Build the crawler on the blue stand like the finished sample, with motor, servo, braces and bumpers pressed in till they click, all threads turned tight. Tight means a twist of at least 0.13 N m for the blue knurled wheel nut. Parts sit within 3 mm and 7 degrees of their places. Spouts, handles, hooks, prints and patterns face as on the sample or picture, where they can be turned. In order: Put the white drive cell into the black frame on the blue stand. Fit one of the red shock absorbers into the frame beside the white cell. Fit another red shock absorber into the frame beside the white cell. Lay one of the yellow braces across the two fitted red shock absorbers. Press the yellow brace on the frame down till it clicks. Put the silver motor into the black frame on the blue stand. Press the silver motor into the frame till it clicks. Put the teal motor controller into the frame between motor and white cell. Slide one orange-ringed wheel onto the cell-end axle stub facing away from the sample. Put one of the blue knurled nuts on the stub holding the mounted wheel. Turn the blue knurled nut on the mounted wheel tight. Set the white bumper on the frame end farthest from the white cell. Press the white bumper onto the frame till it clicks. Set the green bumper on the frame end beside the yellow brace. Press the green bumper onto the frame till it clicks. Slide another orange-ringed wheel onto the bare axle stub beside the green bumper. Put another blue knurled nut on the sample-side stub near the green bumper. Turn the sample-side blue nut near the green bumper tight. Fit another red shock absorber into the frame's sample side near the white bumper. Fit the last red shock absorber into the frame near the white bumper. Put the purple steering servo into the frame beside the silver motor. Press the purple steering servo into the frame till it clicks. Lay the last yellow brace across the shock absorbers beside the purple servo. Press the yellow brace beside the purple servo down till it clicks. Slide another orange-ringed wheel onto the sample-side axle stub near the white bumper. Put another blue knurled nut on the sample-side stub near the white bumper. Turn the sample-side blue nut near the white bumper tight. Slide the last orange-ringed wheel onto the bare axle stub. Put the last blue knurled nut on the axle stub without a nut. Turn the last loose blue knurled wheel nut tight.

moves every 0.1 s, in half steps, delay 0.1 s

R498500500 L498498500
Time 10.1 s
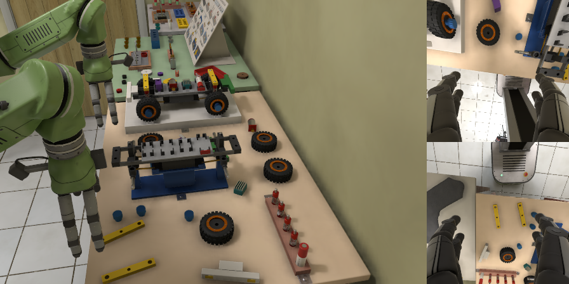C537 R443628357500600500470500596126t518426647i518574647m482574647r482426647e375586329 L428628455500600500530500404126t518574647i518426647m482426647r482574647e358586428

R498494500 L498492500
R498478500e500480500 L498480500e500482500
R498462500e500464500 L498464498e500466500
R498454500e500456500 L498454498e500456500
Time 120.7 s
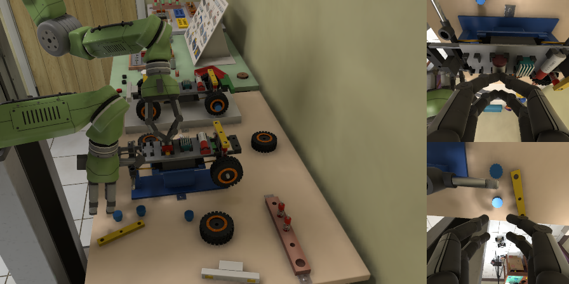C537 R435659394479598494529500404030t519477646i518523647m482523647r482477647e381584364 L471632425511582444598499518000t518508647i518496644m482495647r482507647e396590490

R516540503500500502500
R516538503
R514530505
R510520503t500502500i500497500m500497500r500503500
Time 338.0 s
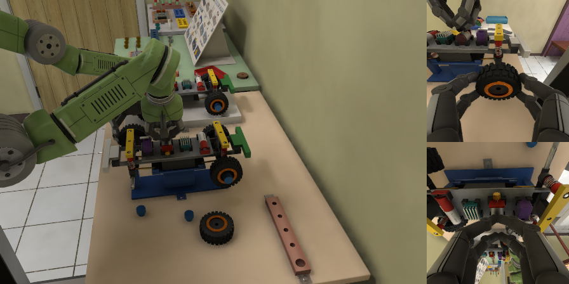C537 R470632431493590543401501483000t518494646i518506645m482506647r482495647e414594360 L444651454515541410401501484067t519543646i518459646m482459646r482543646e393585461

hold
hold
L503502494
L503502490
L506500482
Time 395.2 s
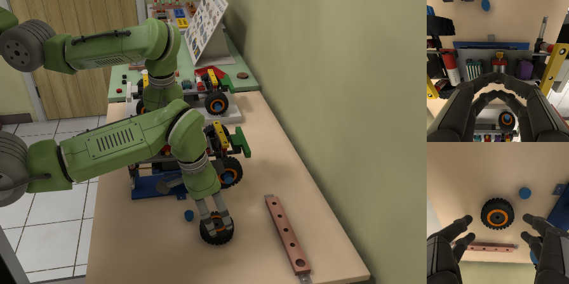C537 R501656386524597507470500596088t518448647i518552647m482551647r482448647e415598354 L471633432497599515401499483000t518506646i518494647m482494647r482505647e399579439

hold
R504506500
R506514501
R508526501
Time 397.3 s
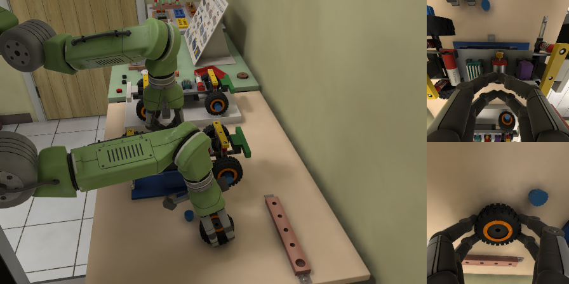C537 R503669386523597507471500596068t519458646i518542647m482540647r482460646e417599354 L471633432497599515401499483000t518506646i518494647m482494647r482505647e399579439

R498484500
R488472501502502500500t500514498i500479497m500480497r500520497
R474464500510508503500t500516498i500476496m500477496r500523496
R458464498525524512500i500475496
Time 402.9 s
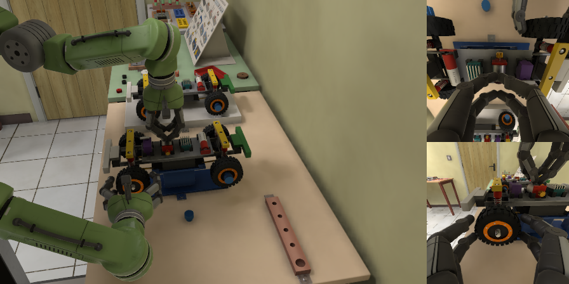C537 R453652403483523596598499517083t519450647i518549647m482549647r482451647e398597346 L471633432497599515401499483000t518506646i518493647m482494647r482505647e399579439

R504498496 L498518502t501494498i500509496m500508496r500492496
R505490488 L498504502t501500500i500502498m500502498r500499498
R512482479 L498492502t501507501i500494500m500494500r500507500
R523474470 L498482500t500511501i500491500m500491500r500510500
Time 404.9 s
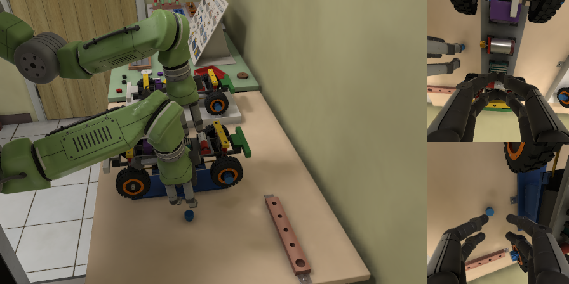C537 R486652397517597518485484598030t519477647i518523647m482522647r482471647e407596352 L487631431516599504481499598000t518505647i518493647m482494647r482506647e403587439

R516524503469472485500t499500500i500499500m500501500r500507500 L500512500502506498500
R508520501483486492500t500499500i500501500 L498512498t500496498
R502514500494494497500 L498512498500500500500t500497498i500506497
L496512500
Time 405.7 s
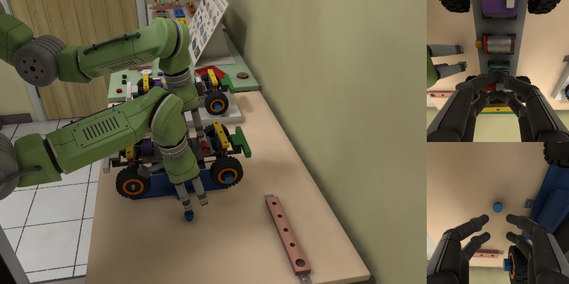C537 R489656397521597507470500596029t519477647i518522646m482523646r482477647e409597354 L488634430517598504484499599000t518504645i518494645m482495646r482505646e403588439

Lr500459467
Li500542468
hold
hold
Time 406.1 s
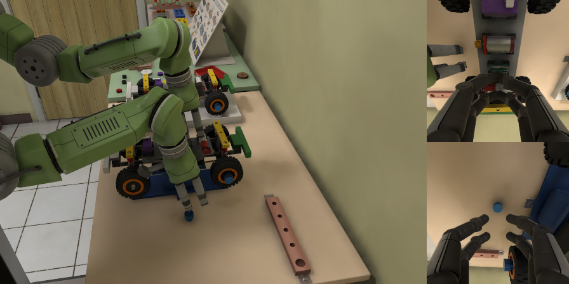C537 R489656397521597507471500596029t519477647i518522646m482523646r482477647e409597354 L488634430517599504484499599000t518503645i518494645m482495645r482504646e403588439

hold
hold
R498500502
hold
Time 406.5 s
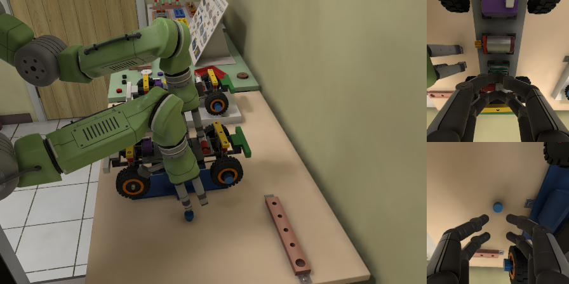C537 R488656397521597507471500596029t519477647i518522646m482523646r482477647e409597354 L488634430517599504484499599000t518503645i518494645m482495645r482504646e403588439

R500500500
hold
hold
R502506500
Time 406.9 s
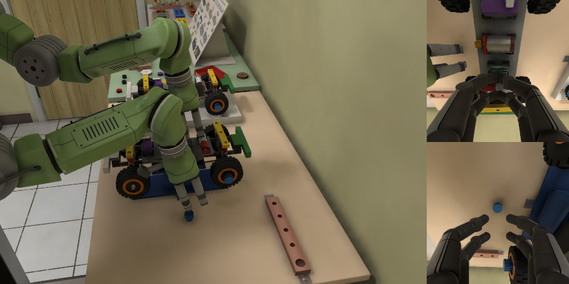C537 R488656397521597507471500596029t519477647i518522646m482523646r482477647e409597354 L488634430517599504484499599000t518503645i518494645m482495645r482504646e403588439

R502512502
R502524502
R502536502
R504542502
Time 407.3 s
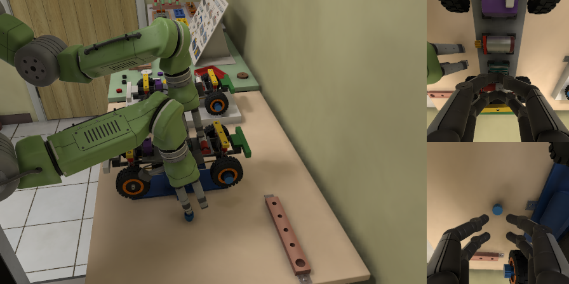C537 R489662398521598507471500596029t519477647i518522646m482523646r482477647e409598354 L488634430517599504484499599000t518503645i518494645m482495645r482504646e403588439

R504540502
R504530502
R504520500t500502500i500498500m500498500r500503500
R502512500t500508500i500493500m500492500r500506500
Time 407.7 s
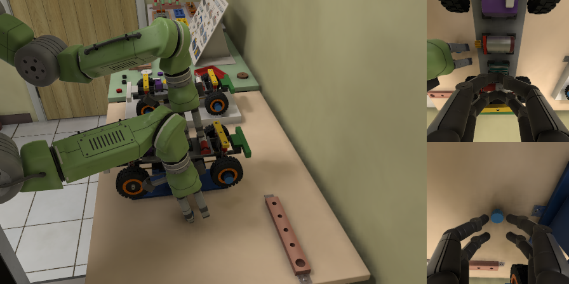C537 R490668398521597507471500596029t519478647i518522646m482523646r482478647e410599355 L488634430517599504484499599000t518503645i518494645m482495645r482504646e403588439

Rt500510500i500490500m500489500
R500500502498500500500t500505500i500496500m500495500r500506500
R500500500t499500500i500501500m500495500r500506500
Rt500505498i500494498m500496498r500505498
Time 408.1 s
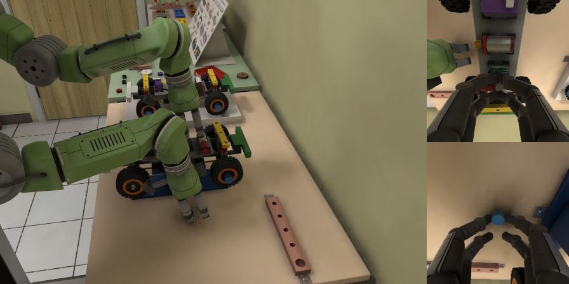C537 R490669398521598506471501596020t519483647i518519647m482515647r482485647e411599355 L488634430517599504484499599000t518503645i518494645m482495645r482504646e403588439

Rt500511495i500484494m500487494r500512494
Rt500517493i500475490m500480490r500519490
Rt500518492i500473488m500480490r500519490
Rm500486493r500514493
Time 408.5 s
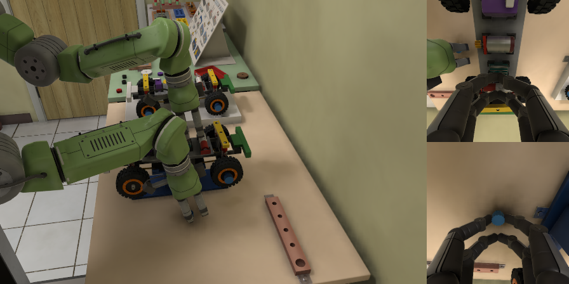C537 R490669398521598506471501596016t518485646i518517646m482505642r482494642e411599355 L488634430517599504484499599000t518503645i518494645m482495645r482504646e403588439

hold
R500498502
R500488502i500475488
R500474500502502500500
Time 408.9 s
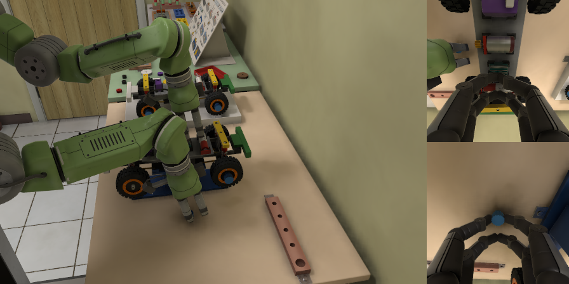C537 R489668398521598506471501596016t519485646i518517646m482505642r482494642e410599355 L488634430517599504484499599000t518503645i518494645m482495645r482504646e403588439

R498456498512510505500
R496442496521520510500
R494440495535534517500
R493450493546546526500
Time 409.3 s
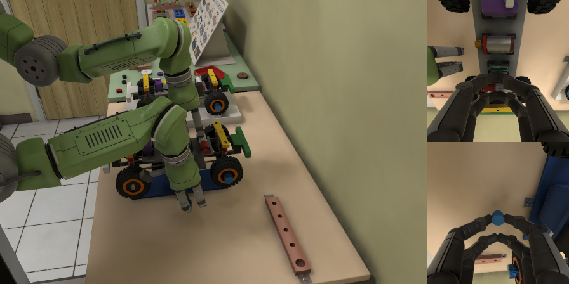C537 R488657397517597518485484598016t519485646i518517646m482505642r482494642e409597353 L488634430517599504484499599000t518503645i518494645m482495645r482504646e403588439

R489458491551552533500
R487462489553552539500
R483466488550550543500
R481470488548546546500
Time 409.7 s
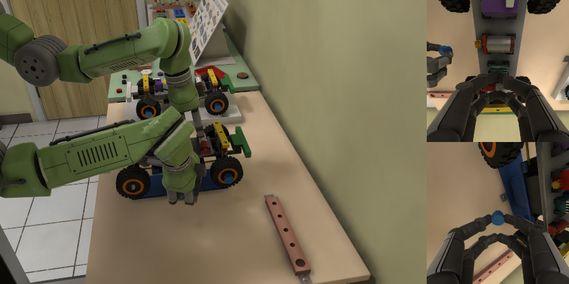C537 R485647396504585553535450579016t519485646i518517646m482505642r482494642e407595349 L488634430517599504484499599000t518503645i518494645m482495645r482504646e403588439

R475474488546542550500
R471480487543540554500
R469486487543536558500
R465490487541534560500
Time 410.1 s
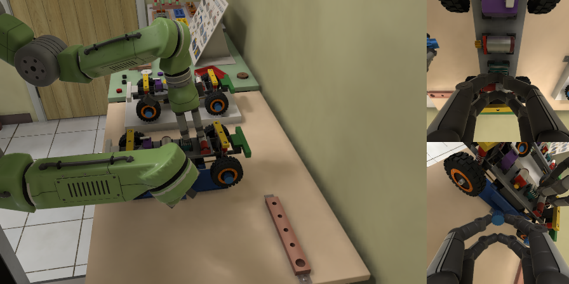C537 R479643394494566575571450550016t519485646i518516646m482505642r482494642e407593346 L488634430517599504484499599000t518503645i518494645m482495645r482504646e403588439

R463494485541530564500
R461500485538524568500
R455506484538520568500
R445510481534516565500
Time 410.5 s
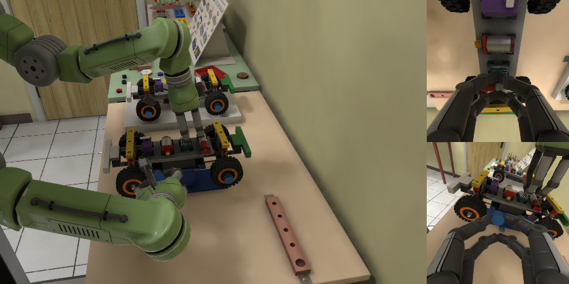C537 R470641391485536592595481523016t519485646i518516646m482505642r482494642e408592344 L488634430517599504484499599000t518503645i518494645m482495645r482504646e403588439

R432520478524508546500
R426532475510502523500
R445548485503500508500
R474560500
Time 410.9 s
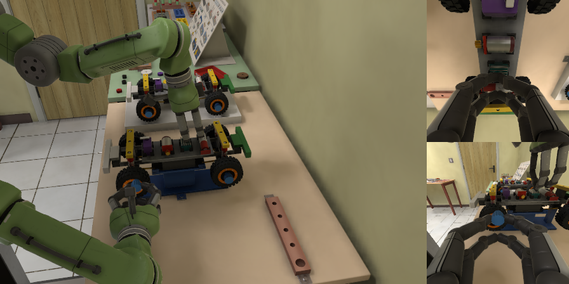C537 R456647386483522596599500517016t519485646i518516646m482505642r482494642e404594343 L488634430517599504484499599000t518503645i518494645m482495645r482504646e403588439

R491554515
R496538524
R498522524
R496508518
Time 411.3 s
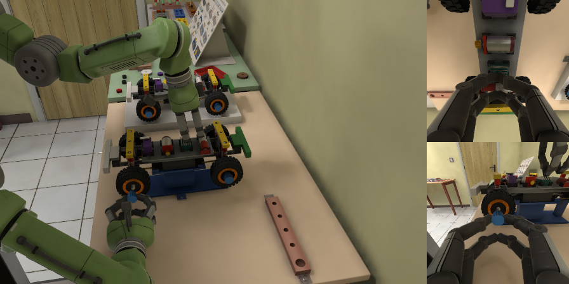C537 R455656390482521596598500518016t519485646i518516646m482505642r482494642e406597343 L488634430517599504484498599000t518503645i518494645m482495645r482504646e403588439

R499502510
hold
R502500502
hold
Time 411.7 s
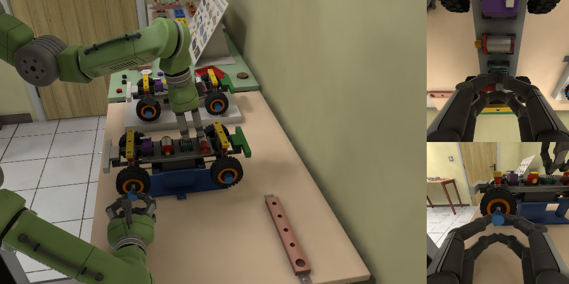C537 R454656391483522596598500518016t519485646i518516646m482505642r482494642e405597344 L488634430517599504484499599000t518503645i518494645m482495645r482504646e403588439

hold
hold
hold
R500500504
R499500506
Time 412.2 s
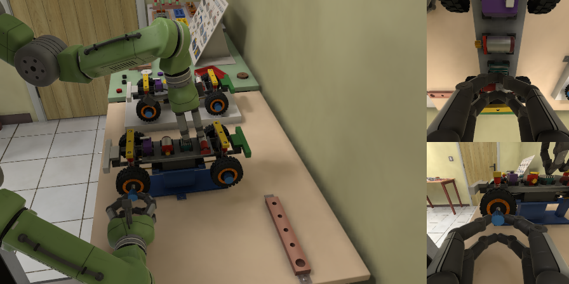C537 R454656391483522596598500518016t519485646i518516646m482505642r482494642e405597344 L488634430517599504484499599000t518503645i518494645m482495645r482504646e403588439

R499500510
R499500512
R499500510
R499500508
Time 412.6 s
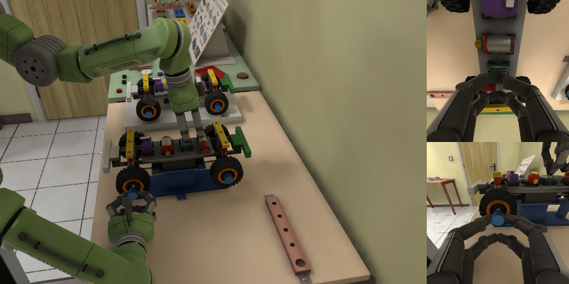C537 R454656393482522596598500518016t519485646i518516646m482505642r482494642e404597344 L488634430517599504484499599000t518503645i518494645m482495645r482504646e403588439

R499500506
R499500506i499475489
Ri499475489
Ri499475489
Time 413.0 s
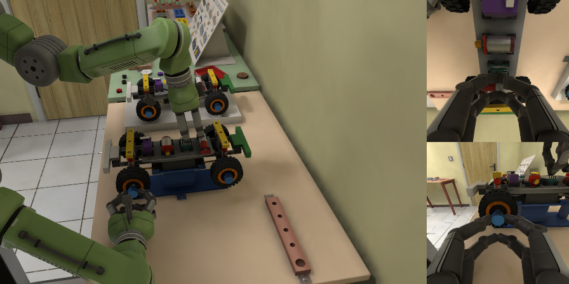C537 R454656394482522596598500518016t519485646i518516646m482505642r482494642e404597344 L488634430517599504484499599000t518503645i518494645m482495645r482504646e403588439

R502500502i499475488
Ri499475488
Ri499475489
Ri499475489
Rt500517493i499475489m500488494r500513494
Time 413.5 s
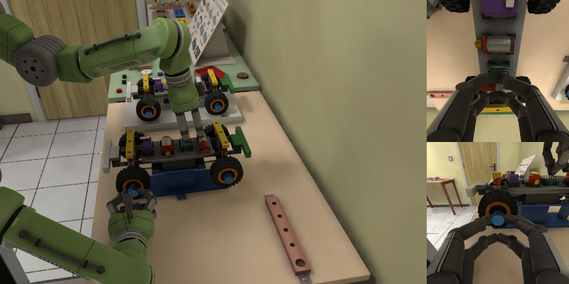C537 R454656394483522596598500518016t519485646i518516646m482505642r482494642e404597344 L488634430517599504484499599000t518503645i518494645m482495645r482504646e403588439

R499500506i499476490m500489495r500512495
R499502510500496502500t500516494i498477490r500511495
R501502506501482510500t500515494i498478490m500490495
R504502500502470522500i498478490m500490495r500510495
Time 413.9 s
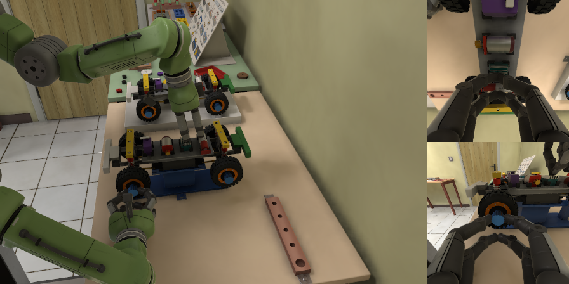C537 R454656395480521596598501520016t519485647i518517646m482505643r482494643e408597344 L488634430517598504484499599000t518503645i518494645m482495645r482504646e403588439

R500500500492480543500t500514494i498479491m500491496r500509496
R494498499478498562500i498482493m500492497r500508497 L496522502
R488496497469508576500t500514494i498484494m500494497r500506497
R488492497467512583500t500513495i498485495
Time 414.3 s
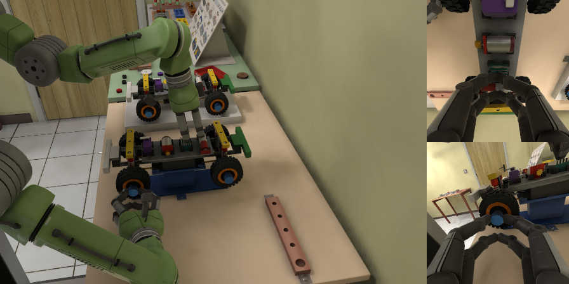C537 R453656395464518592589538527016t519483647i518516646m482505643r482493643e418593343 L488634430516599504484498599000t518503645i518494645m482495645r482504646e403588439

R490490499464514585500i498486495m500495498r500505498e502486500
R492490499462514587500t500512495i498485494e490496501
R494488499462514587500i498485494e494496501
R496488502462514585500i498485495m500495498r500505498e500492502 Le492508501
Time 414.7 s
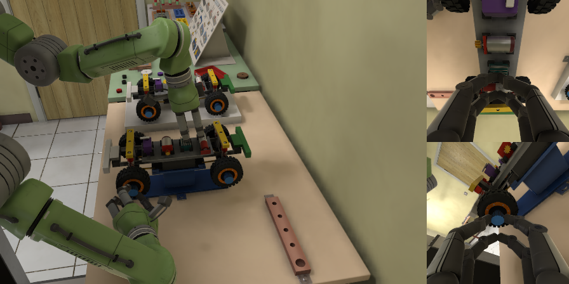C537 R451654394461519590550587503017t518484647i518516646m482505643r482493643e417591343 L488634430517599504484499599000t518503645i518494645m482495645r482504646e403588439

R498488502465512579500i498485494e502488500 Le492512501
R500490502468510565500t500509497i499487495m500496498r500504498e498496502
R502496500483506535500t500503499i500495498m500499499r500502499
R502502498498500502500t500499500i500500499m500501500r500499500
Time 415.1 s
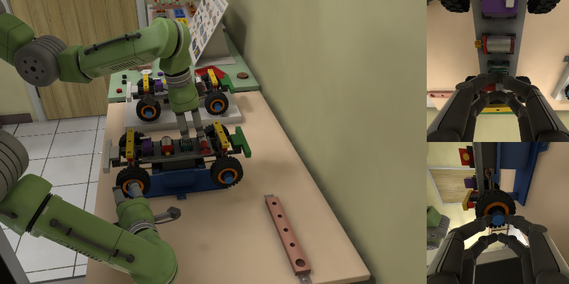C537 R450651394459519589500598479017t518484647i518517647m482506643r482493643e417590344 L488634430517599504484499599000t518503645i518494645m482495645r482504646e403588439

R502508498515496469500t500499500i500501500m500501500
R502512500525492444500t500499500i500502500m500502500r500498500
R502514500535488423500t500498500i500503500m500502500r500497500
R504514502540484409500t500497499i500504499m500504500r500496500
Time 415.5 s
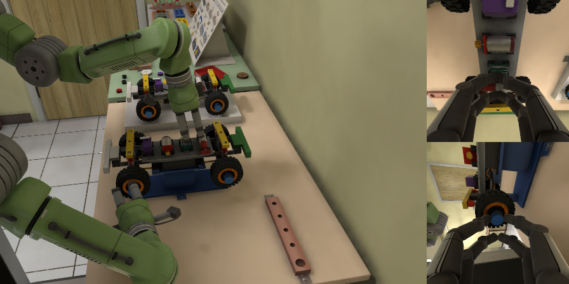C537 R450653394461519590528596492022t518481647i518519647m482507643r482491644e416593344 L488634430517599504484499599000t518503645i518494645m482495645r482504646e403588439

R510514503540484405500t500497499i500502499
R512512503541486403500t500499500i500501500m500508502r500494502
R514510503541486403500m500508502r500493502e492524501
R514508505539486403500m500508502r500493502e492522501 Le490504501
